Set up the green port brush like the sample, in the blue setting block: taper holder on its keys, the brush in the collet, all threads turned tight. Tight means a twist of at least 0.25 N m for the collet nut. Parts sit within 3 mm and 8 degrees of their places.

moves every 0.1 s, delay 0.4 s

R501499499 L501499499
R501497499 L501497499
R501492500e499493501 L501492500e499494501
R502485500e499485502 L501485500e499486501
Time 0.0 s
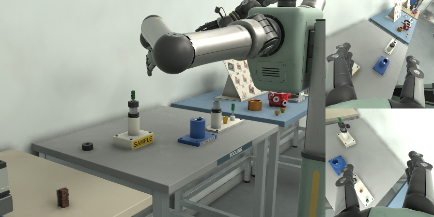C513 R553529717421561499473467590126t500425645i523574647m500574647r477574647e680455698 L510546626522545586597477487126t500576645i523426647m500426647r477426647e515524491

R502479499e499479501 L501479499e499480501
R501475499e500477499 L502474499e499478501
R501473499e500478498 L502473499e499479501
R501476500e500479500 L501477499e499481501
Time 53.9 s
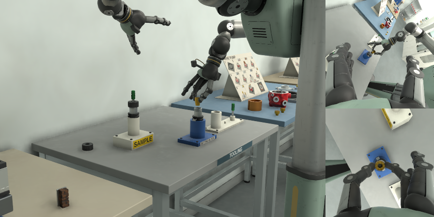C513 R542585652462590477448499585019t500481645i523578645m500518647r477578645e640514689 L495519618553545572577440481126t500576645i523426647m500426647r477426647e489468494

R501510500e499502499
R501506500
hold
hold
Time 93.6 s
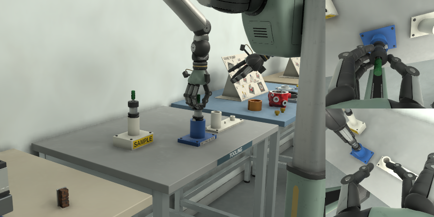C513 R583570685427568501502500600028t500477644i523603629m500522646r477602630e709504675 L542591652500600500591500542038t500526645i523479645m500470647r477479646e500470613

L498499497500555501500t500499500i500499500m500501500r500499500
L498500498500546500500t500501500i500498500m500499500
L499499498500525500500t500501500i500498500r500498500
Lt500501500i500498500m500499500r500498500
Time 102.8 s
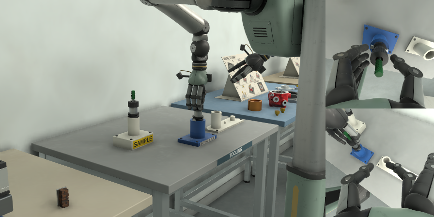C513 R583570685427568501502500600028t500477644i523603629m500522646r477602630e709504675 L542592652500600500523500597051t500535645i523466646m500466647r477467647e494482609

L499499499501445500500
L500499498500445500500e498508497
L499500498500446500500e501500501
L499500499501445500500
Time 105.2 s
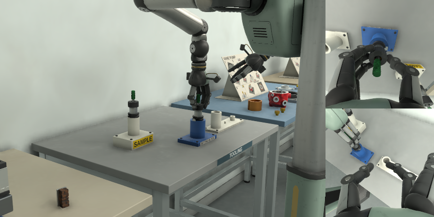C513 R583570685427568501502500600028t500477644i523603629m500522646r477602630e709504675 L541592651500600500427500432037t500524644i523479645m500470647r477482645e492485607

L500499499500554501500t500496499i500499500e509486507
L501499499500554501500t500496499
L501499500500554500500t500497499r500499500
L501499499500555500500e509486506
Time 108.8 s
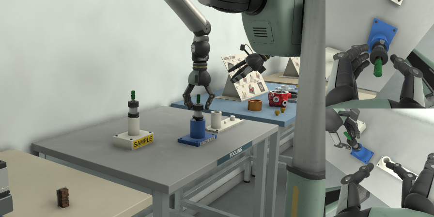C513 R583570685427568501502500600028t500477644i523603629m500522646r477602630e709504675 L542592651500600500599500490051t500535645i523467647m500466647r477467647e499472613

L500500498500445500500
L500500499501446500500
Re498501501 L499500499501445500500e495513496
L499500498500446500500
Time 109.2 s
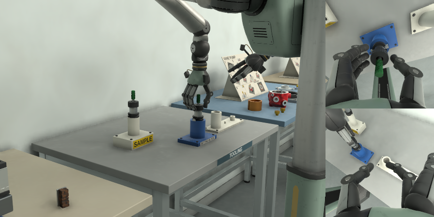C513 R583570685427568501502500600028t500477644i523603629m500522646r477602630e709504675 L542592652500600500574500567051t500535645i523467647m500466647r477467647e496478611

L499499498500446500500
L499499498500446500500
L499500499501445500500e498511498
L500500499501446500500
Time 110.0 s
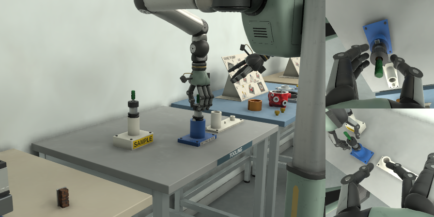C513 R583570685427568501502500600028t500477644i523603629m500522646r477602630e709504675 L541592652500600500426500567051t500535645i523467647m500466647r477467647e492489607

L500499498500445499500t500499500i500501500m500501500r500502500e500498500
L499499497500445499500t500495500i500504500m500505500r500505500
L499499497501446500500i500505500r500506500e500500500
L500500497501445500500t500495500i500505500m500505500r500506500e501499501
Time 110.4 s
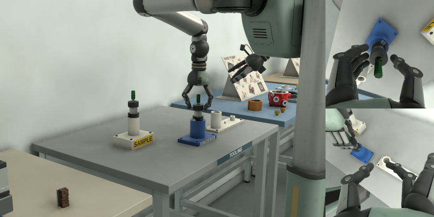C513 R583570685426568501502500600028t500477644i523603629m500522646r477602630e709504675 L541592651500600500400500490051t500535645i523467647m500466647r477467647e492490607

L500499498500446500500t500495500i500505500m500500499r500505500
L500500497500445500500t500495500i500505500m500499500
L500500497500447500500t500496499i500501500m500503500r500502499
L500499497500465500500t500489497i500504499m500508499r500505498
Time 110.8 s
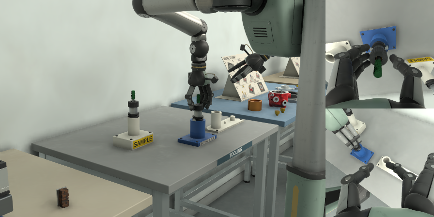C513 R583570685427568501502500600028t500477644i523603629m500522646r477602630e709504675 L541592651500600500440500420045t500532645i523470647m500469647r477472647e492490606

L500499498501490500500t500482494i500508498m500513498r500510497
L499499498501517500500t500484495
L499499499500540500500t500487496m500514497r500506499
L498499500500551500500t500490497i500504499m500513498r500501500
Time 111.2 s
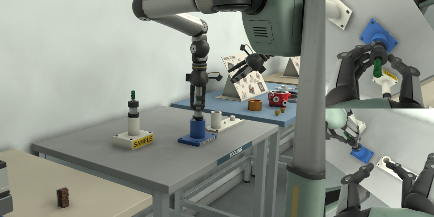C513 R583570685427568501502500600028t500477644i523603629m500522646r477602630e709504675 L542592651500600500515500401040t500527645i523474647m500469647r477476646e491495605

L499499500500553500500t500492498i500502500m500511498r500499501e502488504
L499499500499552500500t500494498i500501500m500510498r500498501
L499499500499553500500t500495499i500500501r500498501
L500499500500553500500t500496499m500509499e504488505
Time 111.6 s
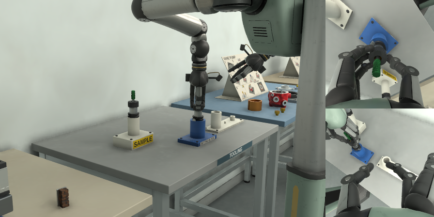C513 R583570685427568501502500600028t500477644i523603629m500522646r477602630e709504675 L541592650500600500479500402037t500524644i523479646m500469647r477483645e491493605

L500499500500552500500t500497499i500499500m500508499r500499500
L500499500500552500500t500497499r500499500
L500499500500553500500t500498500m500507499e505489505
L500499499500553500500
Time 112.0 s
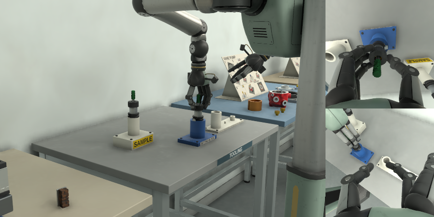C513 R583570685427568501502500600028t500477644i523603629m500522646r477602630e709504675 L541592651500600500415500447038t500525644i523478646m500469647r477481646e492488607

L500500499500553500500t500496499m500508498e507486506
L500500500500553500500m500507499
L500499500500553500500t500495499i500501500
L501499499500552500500t500488497i500504499m500511498r500504499
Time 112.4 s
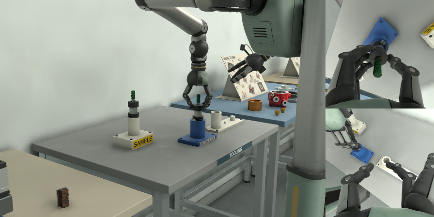C513 R583570685426568501502500600028t500477644i523603629m500522646r477602630e709504675 L541592652500600500403500524039t500526645i523477646m500470647r477480646e494483609

L501499499500552500500t500481493i500508498m500516496r500508498e509485506
L501500498500553500500t500478491i500509497m500518495r500510497
L501499498501553500500t500478491i500509497m500520495
L501499497501553500500i500508498
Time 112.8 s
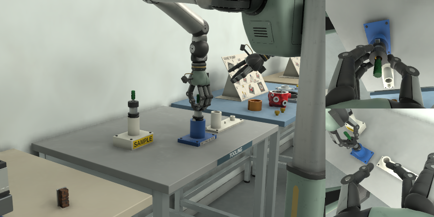C513 R583570685427568501502500600028t500477644i523603629m500522646r477602630e709504675 L542592652500600499451501587038t500525645i523477646m500469647r477480646e497477611

L500499497500552500500e503497502
L500499497500553501500
L500499498500552500500e501501501
L499499497500553500500
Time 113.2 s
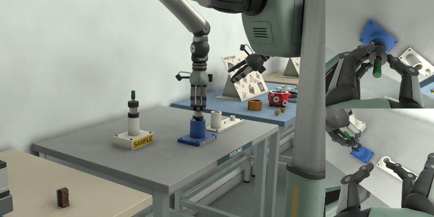C513 R583570685427568501502500600028t500477644i523603629m500522646r477602630e709504675 L542592652500600500528500596036t500524644i523480645m500470647r477483645e500471613

L499499497500552500500e498502499
L499499498500544500500
L499499498500535500500e498502499
L499499498501530500500e498505499
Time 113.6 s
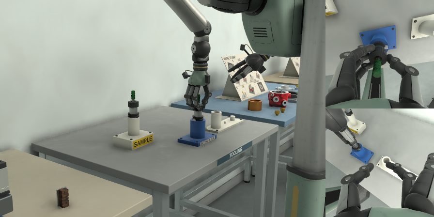C513 R583570685427568501502500600028t500477644i523603629m500522646r477602630e709504675 L543592652500600499588500547036t500524644i523481646m500470647r477483645e501470614

L499499499501527500500i500509497m500521494r500502499
L499499500500518500500
L499499500500508500500i500512496r500498501
hold
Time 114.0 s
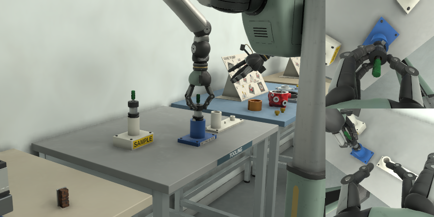C513 R583570685427568501502500600028t500477644i523603629m500522646r477602630e709504675 L543592651500600500599500487036t500524644i523479646m500470647r477487644e500472613

hold
Lt500481493i500510497m500518496
Lt500492498i500504499m500508499r500499500
Lt500501500i500499500m500499500r500500499
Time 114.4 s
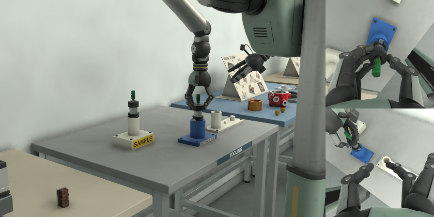C513 R583570685426568501502500600028t500477644i523603629m500522646r477602630e709504675 L543592650500600500594500466036t500524644i523478646m500470647r477488644e500471613

Lr500499500
Li500499500m500499500
Lt500500499i500499500m500499500r500498501
Lt500501500i500498500m500498500r500496501
Lt500505500i500494500m500495500r500489501
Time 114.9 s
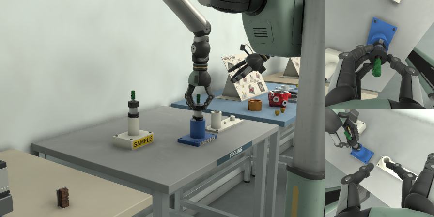C513 R583570685427568501502500600028t500477644i523603629m500522646r477602630e709504675 L542592650500600500594500465040t500526645i523477646m500468647r477488644e500471613

Lt500510500i500490500m500492499r500480502
Lt500513500i500490500m500492499r500475501
Lt500508500m500496499r500484501
Lt500504500i500496500m500499500r500494501
L500498498m500502500
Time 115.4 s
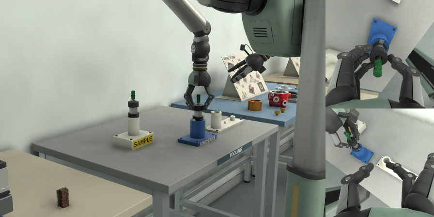C513 R583570685427568501502500600028t500477644i523603629m500522646r477602630e709504675 L542592651500600500594500465048t500530645i523471646m500464647r477478645e500471613

L500489499
L500477499m500503500
L499466498m500503500
L498460496
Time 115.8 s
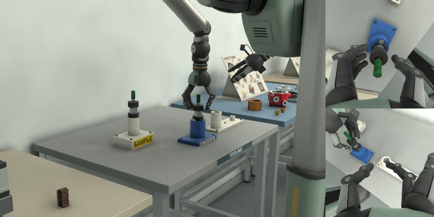C513 R583570685427568501502500600028t500477644i523603629m500522646r477602630e709504675 L542592651500600500594500465060t500538645i523465646m500461647r477463646e500471613

L491462487
L481470475
L474476467
L470481463
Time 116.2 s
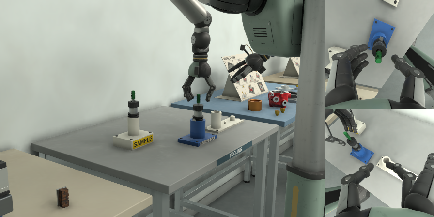C513 R583570685426568501502500600028t500477644i523603629m500522646r477602630e709504675 L542578651500600500594500465057t500538645i523464646m500463647r477464647e499461609

L474486467
L482490476
L490494486
L497497495
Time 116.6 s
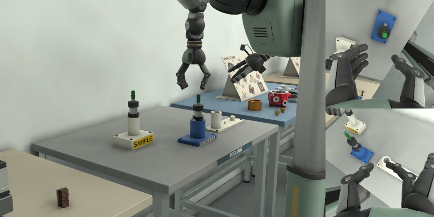C513 R583570685426568501502500600028t500477644i523603629m500522646r477602630e709504675 L532567638500600501594500466056t500538645i523464646m500464647r477464647e489453593

hold
hold
hold
hold
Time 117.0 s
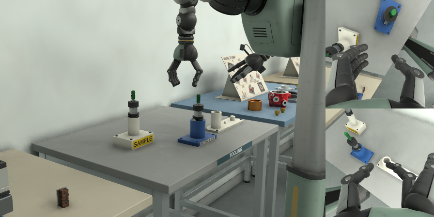C513 R583570685427568501502500600028t500477644i523603629m500522646r477602630e709504675 L527565631500600500594500465056t500538645i523464646m500464647r477464647e484452585

hold
hold
hold
hold
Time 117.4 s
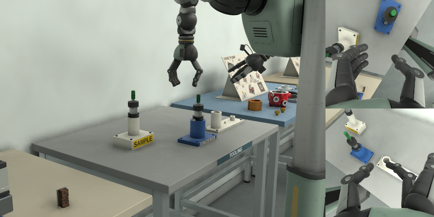C513 R583570685427568501502500600028t500477644i523603629m500522646r477602630e709504675 L527565631500600500594500466056t500538645i523464646m500464647r477464647e485452585

hold
hold
hold
hold
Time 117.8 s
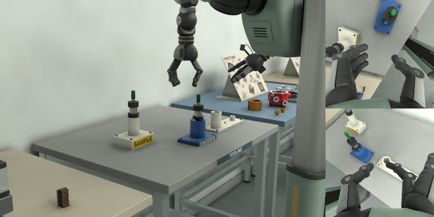C513 R583570685427568501502500600028t500477644i523603629m500522646r477602630e709504675 L527565631500600500594500466056t500538645i523464646m500464647r477464647e485452585

hold
hold
hold
hold
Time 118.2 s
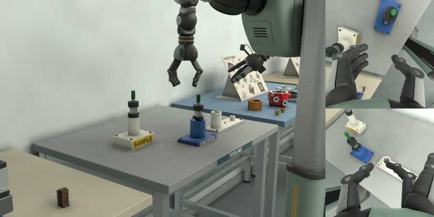C513 R583570685427568501502500600028t500477644i523603629m500522646r477602630e709504675 L527565631500600500594500466056t500538645i523464646m500464647r477464647e485452585

done
